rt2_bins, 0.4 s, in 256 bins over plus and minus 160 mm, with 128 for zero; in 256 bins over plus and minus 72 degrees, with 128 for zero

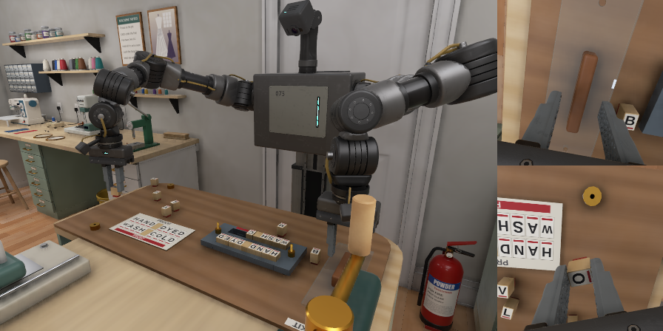R 629 -338 112, 3 -1 -100, 36 -93 2, 23. L 545 304 67, 0 0 -100, 2 -100 0, 40. Base. Camera 1103 445 433, -79 -53 -30, -55 84 -2

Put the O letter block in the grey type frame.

0 107 216 131 132 126 73 210 128 128 128 128 128 128 161 128 128 128
